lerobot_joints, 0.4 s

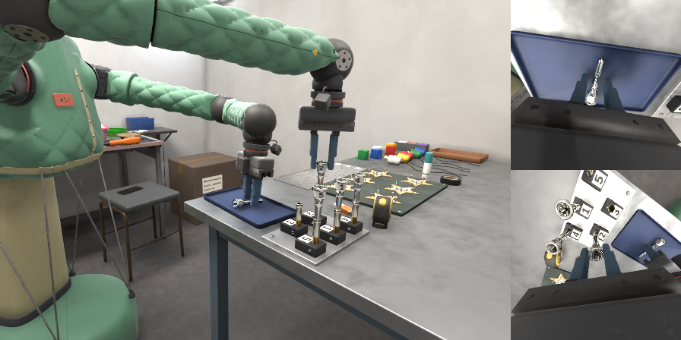R joints 106 35 -113 70 106 -82 119, 975 -294 953, 0 0 -100, -100 -6 0, 26. L joints 80 8 -84 79 84 -89 112, 803 -195 822, -8 -7 -99, 67 -74 0, 28. Torso joints 573. Camera 926 -948 1106, -14 96 -26, 99 15 2
{"right_j1.pos": 105.6, "right_j2.pos": 34.5, "right_j3.pos": -112.6, "right_j4.pos": 70.1, "right_j5.pos": 106.2, "right_j6.pos": -81.7, "right_j7.pos": 118.7, "right_grip.pos": 23, "left_j1.pos": 79.5, "left_j2.pos": 7.8, "left_j3.pos": -84.3, "left_j4.pos": 78.6, "left_j5.pos": 84.0, "left_j6.pos": -89.4, "left_j7.pos": 112.3, "left_grip.pos": 26, "t1.pos": 573.5}

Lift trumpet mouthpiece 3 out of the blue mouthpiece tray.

{"right_j1.pos": 104.8, "right_j2.pos": 34.4, "right_j3.pos": -113.7, "right_j4.pos": 70.1, "right_j5.pos": 106.2, "right_j6.pos": -79.8, "right_j7.pos": 118.7, "right_grip.pos": 0, "left_j1.pos": 79.3, "left_j2.pos": 7.9, "left_j3.pos": -84.4, "left_j4.pos": 78.6, "left_j5.pos": 83.8, "left_j6.pos": -89.2, "left_j7.pos": 112.3, "left_grip.pos": 0, "t1.pos": 572.5}
